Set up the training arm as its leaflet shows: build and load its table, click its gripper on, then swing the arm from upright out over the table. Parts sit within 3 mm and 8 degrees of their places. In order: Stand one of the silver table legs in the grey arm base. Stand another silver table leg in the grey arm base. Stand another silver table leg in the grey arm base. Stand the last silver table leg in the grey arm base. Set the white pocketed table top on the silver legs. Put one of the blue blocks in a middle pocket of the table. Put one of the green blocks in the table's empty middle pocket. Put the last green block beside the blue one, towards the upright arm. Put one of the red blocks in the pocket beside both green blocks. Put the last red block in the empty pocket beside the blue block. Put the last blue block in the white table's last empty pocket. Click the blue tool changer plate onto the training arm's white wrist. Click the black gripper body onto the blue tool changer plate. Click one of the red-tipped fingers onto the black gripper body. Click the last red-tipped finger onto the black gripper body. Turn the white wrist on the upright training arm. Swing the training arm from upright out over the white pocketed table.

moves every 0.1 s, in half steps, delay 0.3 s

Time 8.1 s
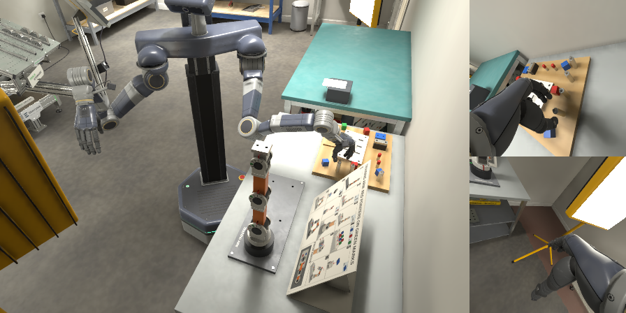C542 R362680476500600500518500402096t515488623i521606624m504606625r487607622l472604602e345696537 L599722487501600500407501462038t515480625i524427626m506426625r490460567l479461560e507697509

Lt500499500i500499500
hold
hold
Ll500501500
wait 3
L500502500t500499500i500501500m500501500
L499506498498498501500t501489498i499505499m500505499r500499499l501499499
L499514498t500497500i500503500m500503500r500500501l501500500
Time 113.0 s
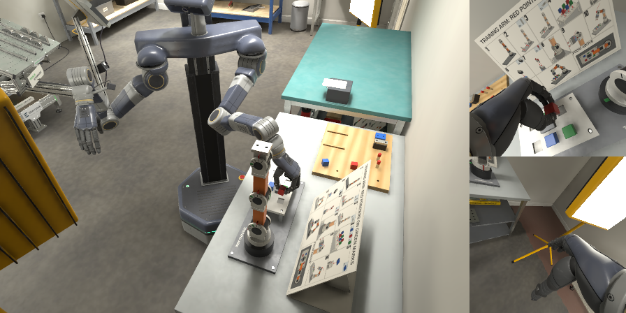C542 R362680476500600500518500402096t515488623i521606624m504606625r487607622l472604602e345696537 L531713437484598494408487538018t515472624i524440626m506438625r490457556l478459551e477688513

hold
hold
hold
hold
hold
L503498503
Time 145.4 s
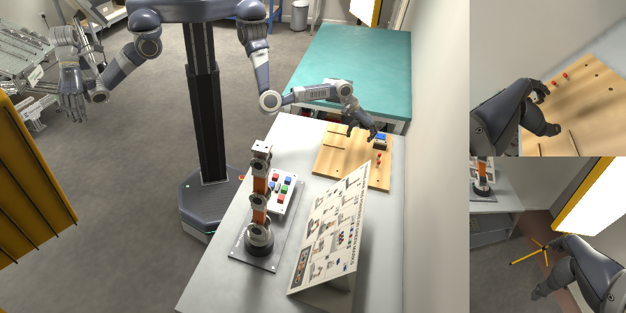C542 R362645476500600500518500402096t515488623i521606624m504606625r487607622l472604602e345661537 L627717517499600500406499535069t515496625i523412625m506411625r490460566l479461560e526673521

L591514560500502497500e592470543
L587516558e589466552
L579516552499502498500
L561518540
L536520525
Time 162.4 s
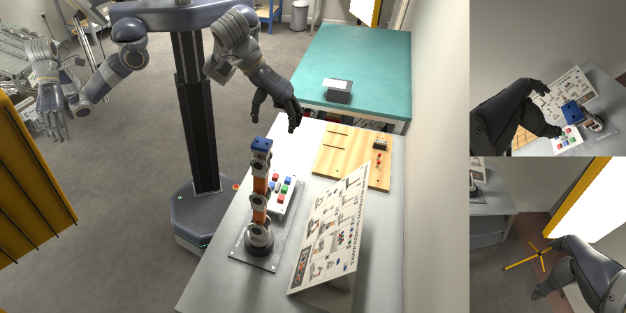C542 R357645451500600500521500402096t515488623i521606624m504606625r487607622l472604602e338661511 L520617410500600499408500540079t515500624i524406626m506406625r490460566l479461559e481619478

L573554564e509562508
L573554564
L573554561
L573556561
L575556563
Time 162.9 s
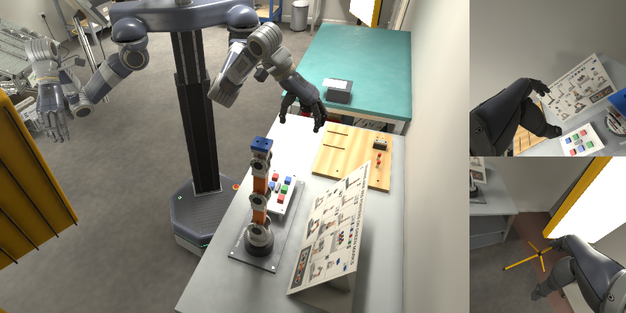C542 R357645451500600500521500402096t515488623i521606624m504606625r487607622l472604602e338661511 L538629425500600499408500540079t515500624i524406626m506406625r490460566l479461559e483634480

L575554563500498500500
L572554563
L572554563
L573554561e529532513
L573554561
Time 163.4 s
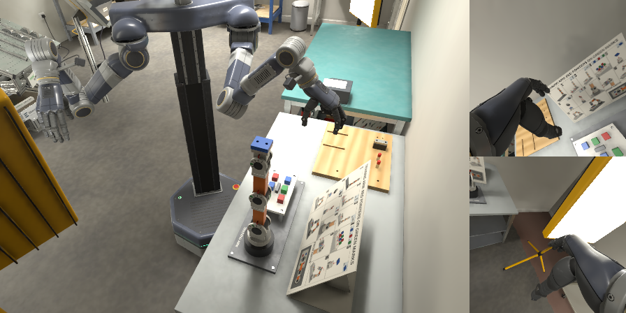C542 R357645451500600500521500402096t515488623i521606624m504606625r487607622l472604602e338661511 L558645441500600500408500540079t515500624i524406626m506406625r490460566l479461559e489649483

L572554563
L573556564
L575556563
L573554561
L572554563500498500500
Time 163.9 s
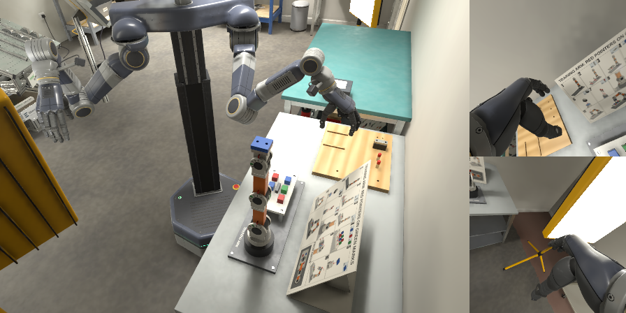C542 R357645451500600500521500402096t515488623i521606624m504606625r487607622l472604602e338661511 L577660458500600500408500539079t515500624i524406626m506406625r490460566l479461559e498658487

L572554563
L572554563e541514515
L572556563e541510515
L571556561
L572554560
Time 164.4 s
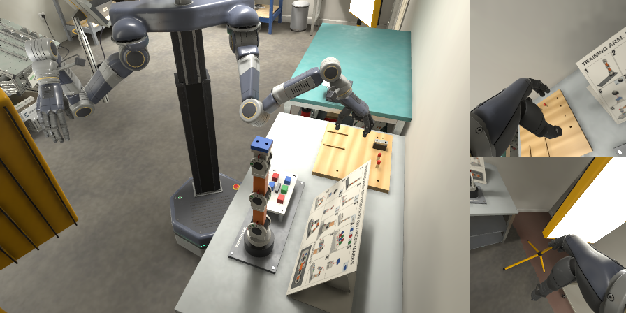C542 R357645451500600500521500402096t515488623i521606624m504606625r487607622l472604602e338661511 L597675474500600500408500539079t515500624i524406626m506406625r490460566l479461559e510665492

L573554561
L572554563
L570554564
L572554563
L571554561e558492530
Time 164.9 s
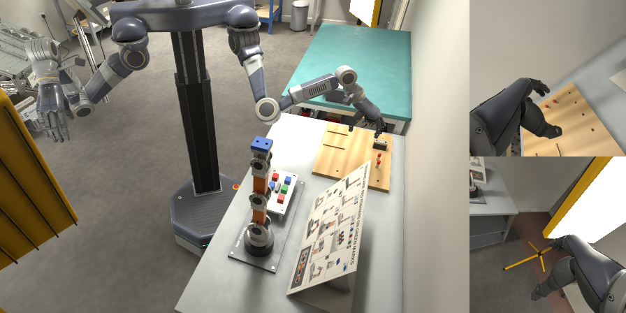C542 R357645451500600500521500402096t515488623i521606624m504606625r487607622l472604602e338661511 L617690491499600500408499539079t515500624i524406626m506406625r490460566l479461559e523667497

L571554561
L572554560
L572554560
L568554558
L561552553
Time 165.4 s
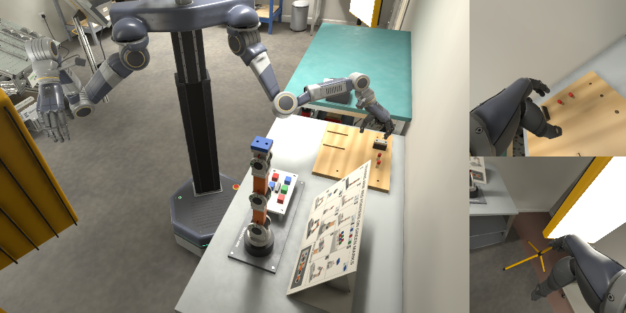C542 R357645451500600500521500402096t515488623i521606624m504606625r487607622l472604602e338661511 L638707509499600500408499539079t515500624i524406626m506406625r490460566l479461559e543665509

L550546542
L532536526
L514524511
hold
hold
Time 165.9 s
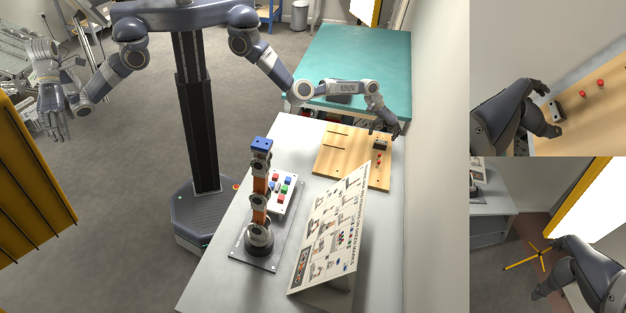C542 R357645451500600500521500402096t515488623i521606624m504606625r487607622l472604602e338661511 L653721522499600500408499539079t515500624i524406626m506406625r490460566l479461559e556661522

L498498501
L498500501500498500500
hold
hold
hold
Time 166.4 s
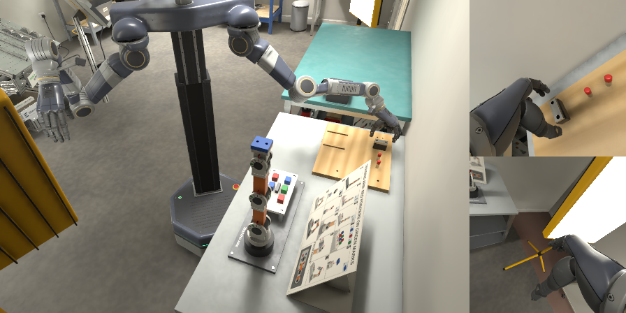C542 R357645451500600500521500402096t515488623i521606624m504606625r487607622l472604602e338661511 L655724524500600500408500538079t515500624i524406626m506406625r490460566l479461559e558661525

hold
hold
L497498500
L496498498
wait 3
L498508501t500495500i500504500m500505500
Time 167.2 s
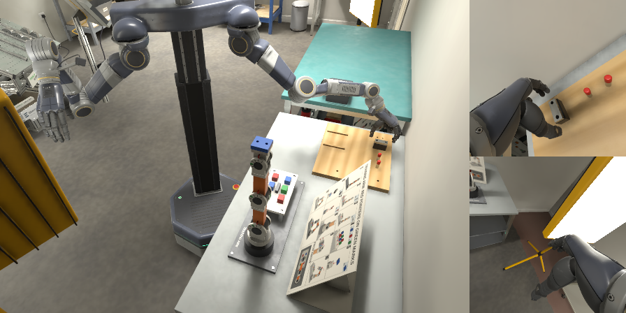C542 R357645451500600500521500402096t515488623i521606624m504606625r487607622l472604602e338661511 L655724523500600500407500538079t515500624i524406626m506406625r490460566l479461559e557661524

L498520501500502500500
L500532500t500495500i500504500m500505500
L500536500t500495500i500504500m500505500
L498530501t500495500i500504500m500505500
L497520503t500495500i500504500m500505500
